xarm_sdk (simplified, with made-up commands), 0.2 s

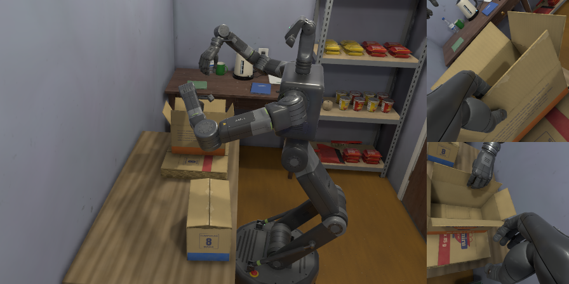R 473 -324 403, -1 0 -100, 41 91 -1, 40, tips 15 19 124, 21 74 125, 4 74 125, -12 75 122, -27 77 109. L 453 -23 254, 0 -1 -100, 4 100 -1, 0, tips 16 -40 124, 21 -53 126, 3 -50 123, -14 -45 121, -27 -49 110. Base. Camera 17 1464 1042, 20 -84 -51, -97 -25 3
right.set_servo_cartesian([473.0, -323.7, 403.3, -179.6, -0.2, 155.9])
right.set_gripper_position(352)
right.move_thumb(14.7, 19.4, 124.2)
right.move_index(20.9, 73.9, 125.1)
right.move_middle(4.1, 74.4, 125.3)
right.move_ring(-12.4, 74.9, 121.7)
right.move_little(-27.5, 77.2, 109.2)
left.set_servo_cartesian([453.0, -22.8, 253.8, -179.7, 0.2, 178.0])
left.set_gripper_position(0)
left.move_thumb(15.7, -39.9, 123.9)
left.move_index(21.3, -52.6, 126.1)
left.move_middle(3.5, -49.8, 123.5)
left.move_ring(-13.7, -45.4, 120.8)
left.move_little(-27.2, -48.9, 109.6)
base.move(0.0, 0.0, 0.0)

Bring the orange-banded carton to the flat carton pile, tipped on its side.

right.set_servo_cartesian([471.2, -322.8, 401.2, -179.7, -0.2, 165.9])
right.set_gripper_position(349)
right.move_thumb(14.7, 19.6, 124.2)
right.move_index(20.9, 74.0, 125.1)
right.move_ring(-12.4, 75.4, 121.7)
right.move_little(-27.2, 76.5, 109.2)
left.set_servo_cartesian([451.6, -18.3, 250.9, -179.8, 0.1, 177.9])
left.move_thumb(17.5, -75.9, 104.5)
left.move_index(17.7, -22.5, 109.0)
left.move_middle(4.4, -43.3, 120.0)
left.move_ring(-11.0, -38.6, 116.9)
left.move_little(-27.1, -48.9, 109.6)
base.move(0.0, 0.1, 0.0)
